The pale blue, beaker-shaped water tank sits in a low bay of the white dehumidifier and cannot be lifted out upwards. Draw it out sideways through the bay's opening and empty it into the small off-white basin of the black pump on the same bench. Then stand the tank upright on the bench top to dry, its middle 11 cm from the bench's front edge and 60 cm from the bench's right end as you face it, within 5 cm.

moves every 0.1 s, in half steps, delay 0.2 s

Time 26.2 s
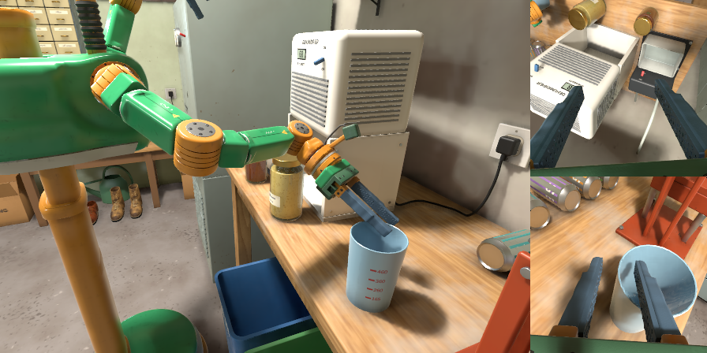C524 R553569358568551447442493419035e471534360 L457476479550585482457542580080e399467490

R464436529500502500540
R466440525500502500540
R471450522500500500533
R479466515
R488480507
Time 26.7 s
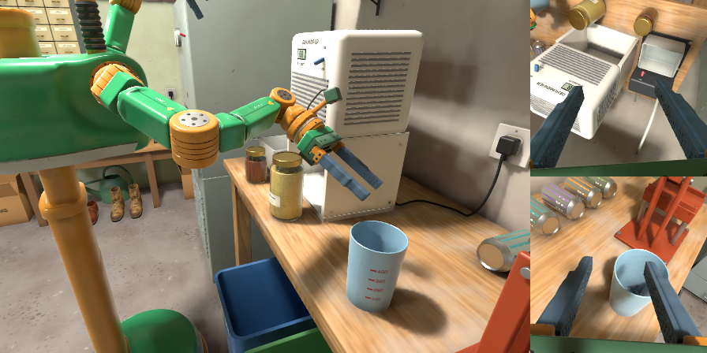C524 R545554364568551447442493419069e471530358 L457476479550585482457542580080e399467490

R493490504
hold
hold
hold
hold
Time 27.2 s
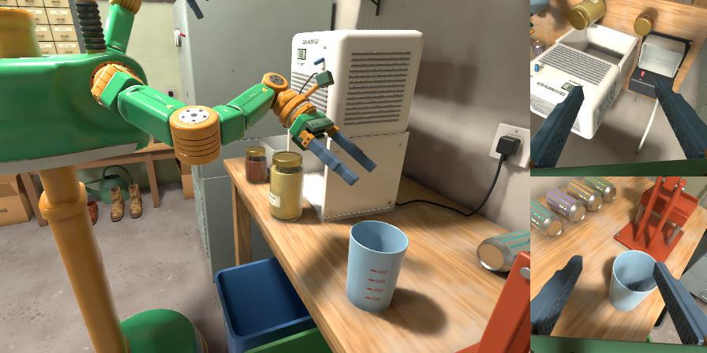C524 R542549367568551447442493419080e471529358 L457476479550585482457542580080e399467490

hold
hold
hold
hold
hold
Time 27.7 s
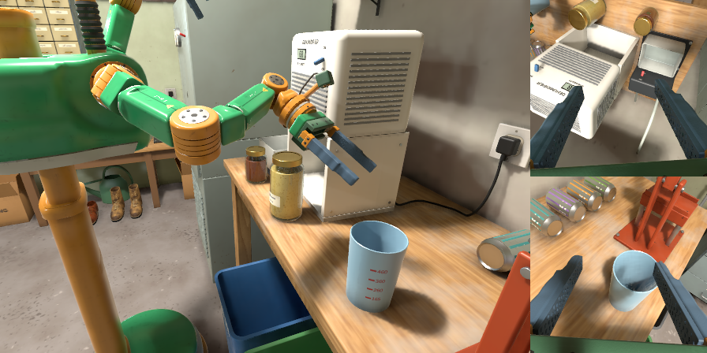C524 R542549367568551447442493419080e471529358 L457476479550585482457542580080e399467490

hold
hold
hold
hold
hold
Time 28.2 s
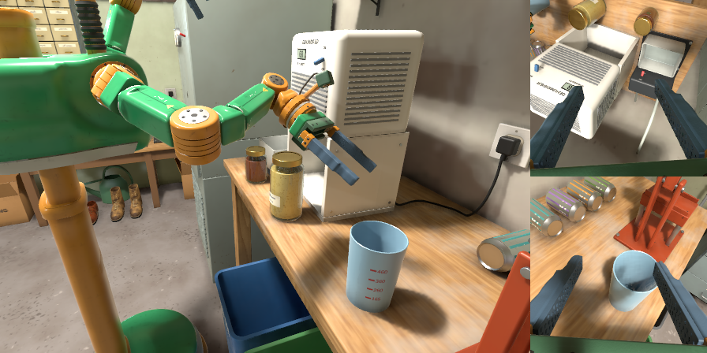C524 R542549367568551447442493419080e471529358 L457476479550585482457542580080e399467490

hold
hold
hold
hold
hold
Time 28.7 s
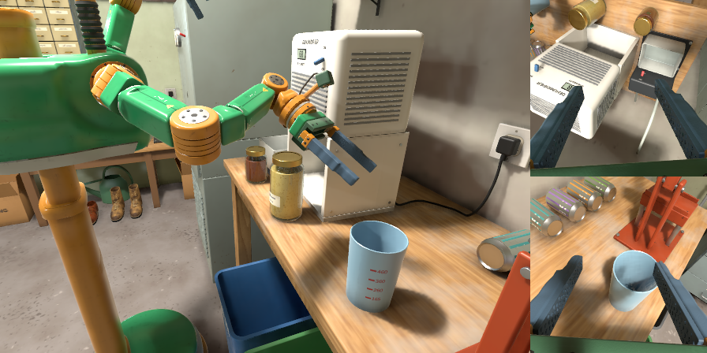C524 R542549367568551447442493419080e471529358 L457476479550585482457542580080e399467490

done
